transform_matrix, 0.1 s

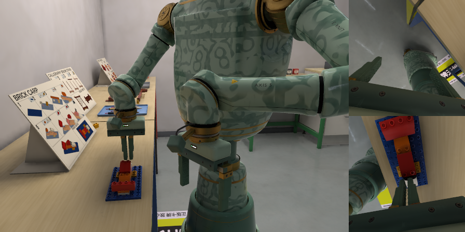R 338 -86 71, 0 -1 -100, 86 -52 0, 6. L 336 256 106, 0 0 -100, 0 -100 0, 110. Base. Camera 678 628 410, -57 -78 -26, -80 59 -2
right matrix: 0.517 0.856 -0.004 0.338 0.856 -0.517 -0.008 -0.086 -0.009 0.001 -1.000 0.071; gripper: 0.006
left matrix: 1.000 0.000 -0.001 0.336 0.000 -1.000 0.000 0.256 -0.001 0.000 -1.000 0.106; gripper: 0.110
base: 0.000 0.000 0.000

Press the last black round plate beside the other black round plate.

right matrix: 0.517 0.856 -0.002 0.338 0.856 -0.517 -0.008 -0.086 -0.008 0.002 -1.000 0.071; gripper: 0.000
left matrix: 1.000 0.000 0.000 0.336 0.000 -1.000 0.000 0.256 0.000 0.000 -1.000 0.107
